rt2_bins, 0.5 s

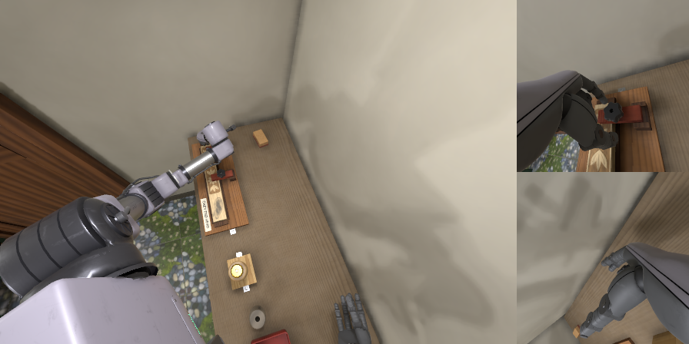R 356 -171 1001, 60 80 -8, 33 -34 -88, 96, tips 15 -12 123, 26 105 124, 5 106 125, -16 106 122, -40 102 103. L 387 592 887, 2 -3 -100, 3 -100 3, 34, tips 15 -13 124, 23 -80 126, 5 -43 74, -11 -40 66, -27 -38 59. Base. Head 50 63. Camera 201 48 1651, 29 35 -89, 77 -64 0

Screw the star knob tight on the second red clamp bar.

0 128 128 128 128 128 128 0 128 128 128 128 128 128 128 128 128 128 128 128 128 128 128 127 136 113 128 128 128 164 128 128 128 128 128 128 128 128 128 128 128 128 128 128 128 128 128 128 128 128
